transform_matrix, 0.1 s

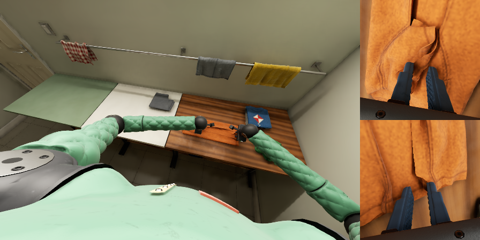R 668 -294 27, 42 0 -91, 91 0 42, 20. L 654 -4 33, 42 0 -91, -91 0 -42, 20. Base. Camera 134 15 826, 57 14 -81, 24 -97 0
right matrix: -0.001 0.909 0.417 0.668 1.000 0.002 -0.001 -0.294 -0.002 0.417 -0.909 0.027; gripper: 0.020
left matrix: 0.003 -0.907 0.422 0.654 -1.000 -0.003 0.000 -0.004 0.001 -0.422 -0.907 0.033; gripper: 0.020
base: 0.000 0.000 0.000

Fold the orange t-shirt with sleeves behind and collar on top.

right matrix: -0.002 0.940 0.342 0.663 1.000 0.003 -0.002 -0.295 -0.003 0.342 -0.940 0.028
left matrix: 0.004 -0.941 0.339 0.647 -1.000 -0.005 -0.002 -0.003 0.004 -0.339 -0.941 0.033
